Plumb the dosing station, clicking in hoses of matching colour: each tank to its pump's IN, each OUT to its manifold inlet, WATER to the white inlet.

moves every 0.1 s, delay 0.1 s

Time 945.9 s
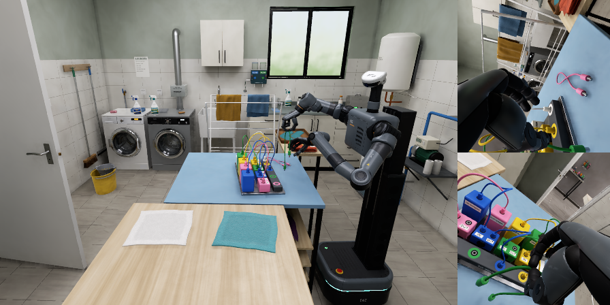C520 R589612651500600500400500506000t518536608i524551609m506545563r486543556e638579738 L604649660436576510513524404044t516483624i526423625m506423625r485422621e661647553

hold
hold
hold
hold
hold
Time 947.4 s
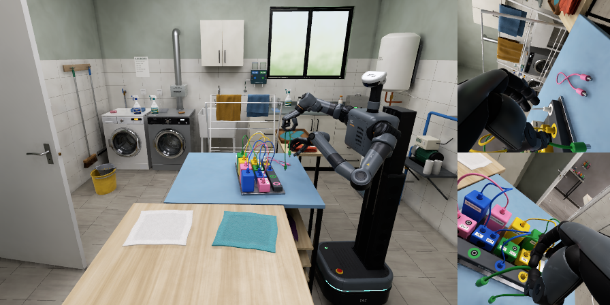C520 R589612651500600500400500506000t518536607i524551609m506545563r486543556e638579738 L604649660436576510513524404044t516483624i526423625m506423625r485422621e661647553

hold
hold
hold
hold
hold
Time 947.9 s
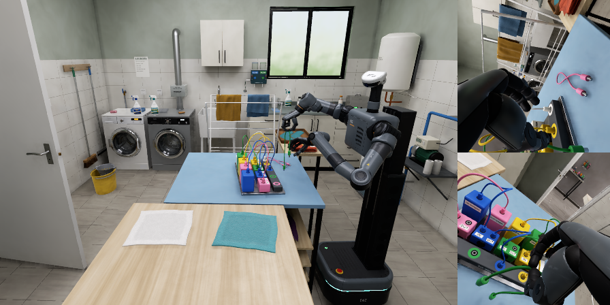C520 R589612651500600500400500506000t518536608i524551609m506545563r486543556e638579738 L604649660436576510513524404044t516483624i526423625m506423625r485422621e661647553

hold
hold
hold
hold
hold
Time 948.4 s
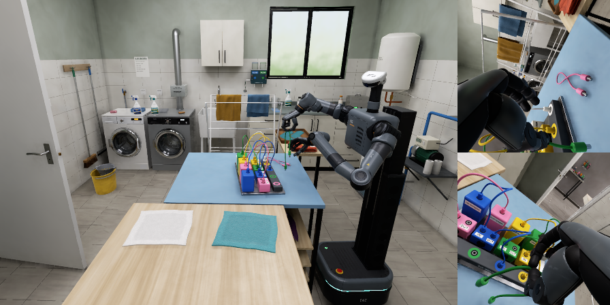C520 R589612651500600500400500506000t518536608i524551609m506545563r486543556e638579738 L604649660436576510513524404044t516483624i526423625m506423625r485422621e661647553

hold
hold
hold
hold
hold
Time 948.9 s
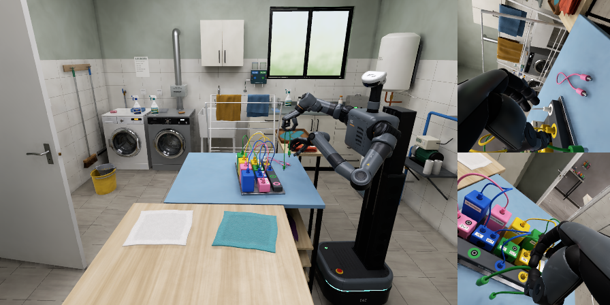C520 R589612651500600500400500506000t518536608i524551609m506545563r486543556e638579738 L604649660436576510513524404044t516483624i526423625m506423625r485422621e661647553

hold
hold
hold
hold
hold
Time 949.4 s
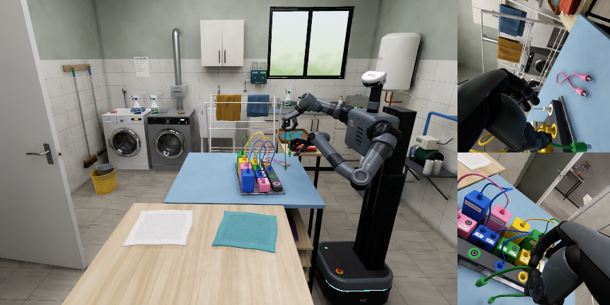C520 R589612651500600500400500506000t518536608i524551609m506545563r486543556e638579738 L604649660436576510513524404044t516483624i526423625m506423625r485422621e661647553

hold
hold
hold
hold
hold
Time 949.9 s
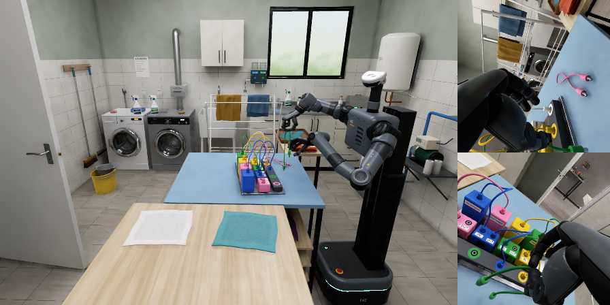C520 R589612651500600500400500506000t518536608i524551609m506545563r486543556e638579738 L604649660436576510513524404044t516483624i526423625m506423625r485422621e661647553

hold
hold
hold
hold
hold
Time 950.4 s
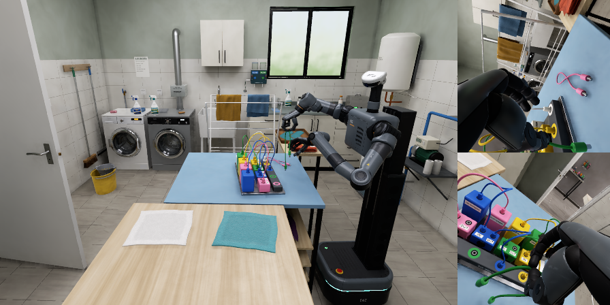C520 R589612651500600500400500506000t518536608i524551609m506545563r486543556e638579738 L604649660436576510513524404044t516483624i526423625m506423625r485422621e661647553

hold
hold
hold
hold
hold
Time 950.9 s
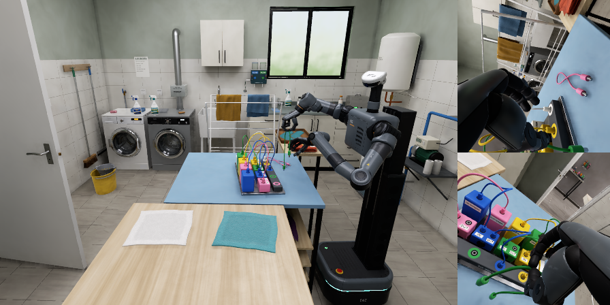C520 R589612651500600500400500506000t518536608i524551609m506545563r486543556e638579738 L604649660436576510513524404044t516483624i526423625m506423625r485422621e661647553

hold
hold
hold
hold
hold
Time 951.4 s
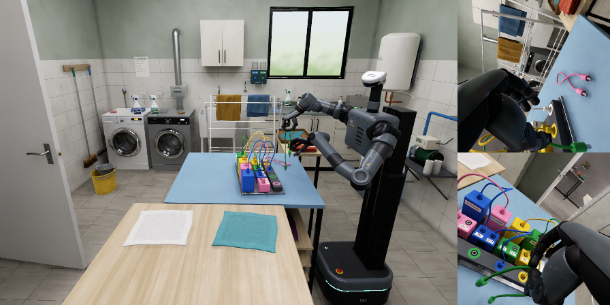C520 R589612651500600500400500506000t518536608i524551609m506545563r486543556e638579738 L604649660436576510513524404044t516483624i526423625m506423625r485422621e661647553

hold
hold
hold
hold
hold
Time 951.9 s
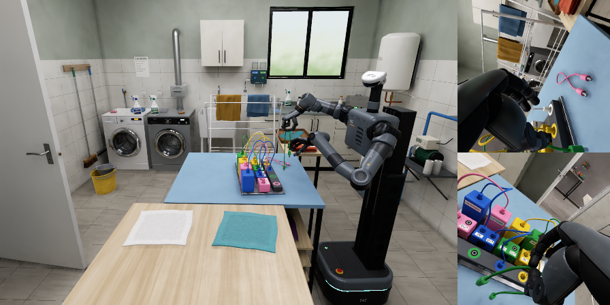C520 R589612651500600500400500506000t518536607i524551609m506545563r486543556e638579738 L604649660436576510513524404044t516483624i526423625m506423625r485422621e661647553

hold
hold
hold
hold
hold
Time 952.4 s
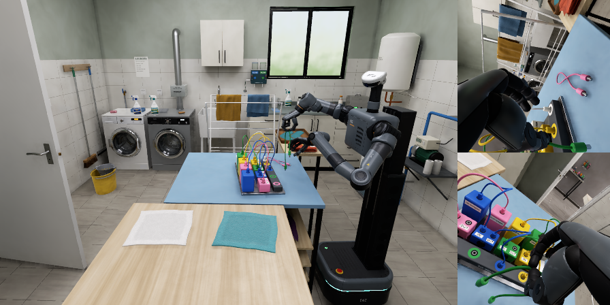C520 R589612651500600500400500506000t518536607i524551609m506545563r486543556e638579738 L604649660436576510513524404044t516483624i526423625m506423625r485422621e661647553

hold
hold
hold
hold
L496514495496503504500
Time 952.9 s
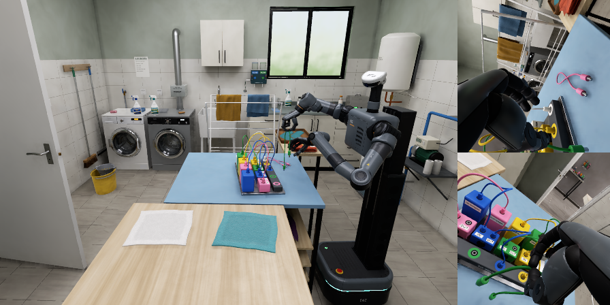C520 R589612651500600500400500506000t518536608i524551609m506545563r486543556e638579738 L604649660436576510513524404044t516483624i526423625m506423625r485422621e661647553

L492528491492506507500
L491534489491507508500e506494485
L490533489492506508500e504493487
L486528491493505507500e501493491
L484520494495504505500t500497500i500503500m500503500r500503500e497494496
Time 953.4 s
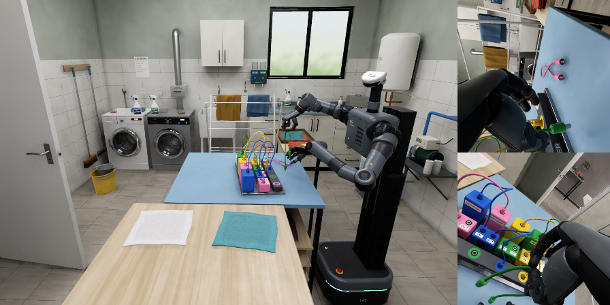C520 R589612651500600500400500506000t518536608i524551609m506545563r486543556e638579738 L599664655428569507501511401044t516483624i526423625m506423625r485422621e664644548

L481511496t501493499m500502500e494494499
L480505497t500497500i500502500m500502500e492494502
L483501498t500495500i500505500m500505500r500506500e493494502
L489499499i500505500m500505500
L495499500t500499500i500502500m500502500
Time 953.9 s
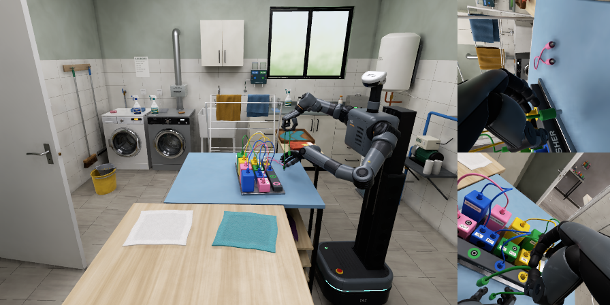C520 R589612651500600500400500506000t518536608i524551609m506545563r486543556e638579738 L589668654426567507498508400034t517478624i526428625m506427625r485428621e661641547

Lt501491498i500505499m500503499r500502500
Lt500499500i500502500m500502500
Lt501492498i500505499m500503499
Lt501485496i499509498m500505499
Lt500503500i500499500m500500501
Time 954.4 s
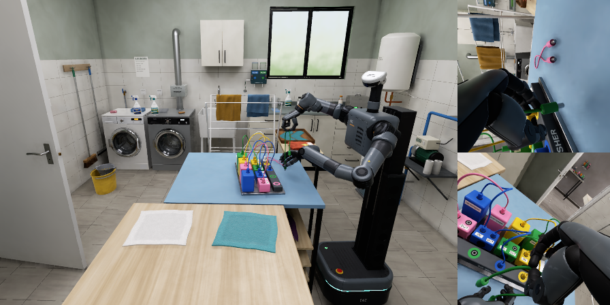C520 R589612651500600500400500506000t518536608i524551609m506545563r486543556e638579738 L589668654426567507498508400022t517471623i525433624m506431624r485431621e660641548

Lt499508502m500499501
hold
hold
hold
hold
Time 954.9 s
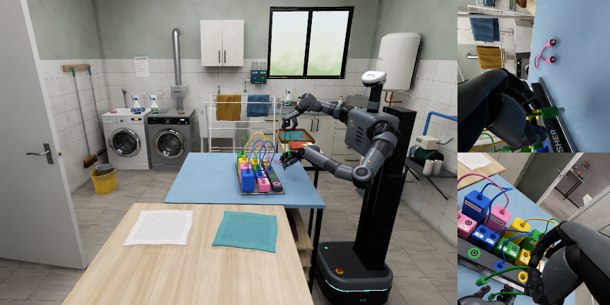C520 R589612651500600500400500506000t518536608i524551609m506545563r486543556e638579738 L589668654426567507498508400027t517475624i525432624m506431625r485431621e660641548

hold
hold
hold
hold
hold
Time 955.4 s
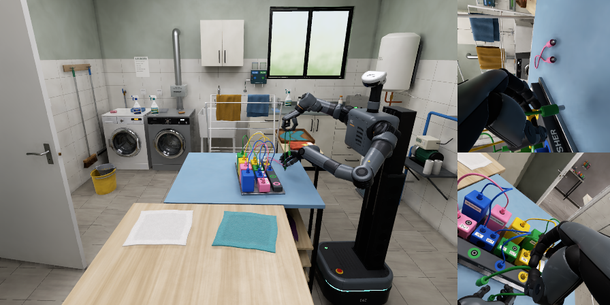C520 R589612651500600500400500506000t518536608i524551609m506545563r486543556e638579738 L589668654426567507498508400027t517475624i525432624m506431625r485431621e660641548

hold
hold
hold
hold
hold
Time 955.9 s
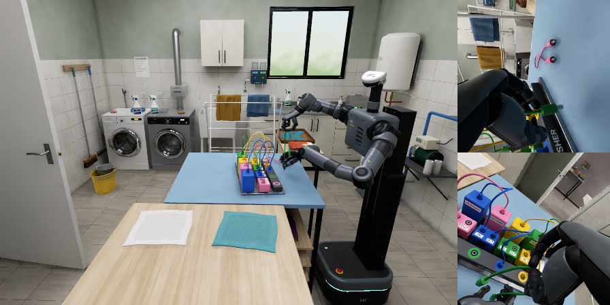C520 R589612651500600500400500506000t518536608i524551609m506545563r486543556e638579738 L589668654426567507498508400027t517475624i525432624m506431625r485431621e660641548

L501500501t500499500r500501500
L502501502t500496500i500501501m500503500r500503500
Lt500494500i500504501m500506500r501506500
Li500505500
Lt500495500i499507500m500506500r501506500
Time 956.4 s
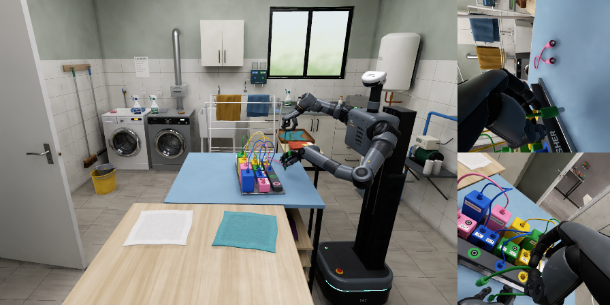C520 R589612651500600500400500506000t518536607i524551609m506545563r486543556e638579738 L589669654426567507498508400020t517471624i525434625m506435625r486435621e660641548

Lt500495500i499507500m500506500r501506500
Lt500495500i499506500m500506500r501506500
Lt500495500i499507500m500506500r501506500
Lt500495500i499507500m500506500r501506500
Lt500495500i499507500m500506500r501506499
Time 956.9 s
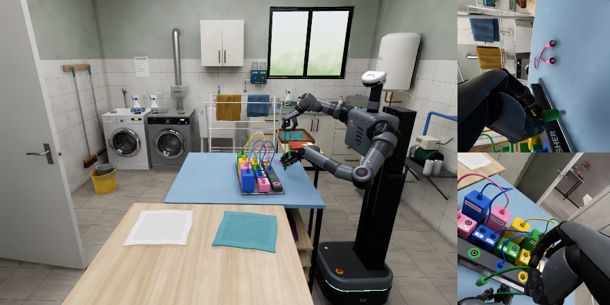C520 R589612651500600500400500506000t518536608i524551609m506545563r486543556e638579738 L589669654426567507498508400004t517464624i524443625m506444625r487444621e660641548

Lt500495500i499508499m500506500r501506499
Lt500494500i500505499m500506500r501506500
Lt500494499i500502499m500504499
Li500505498
Lt501489496i499509497m500504498
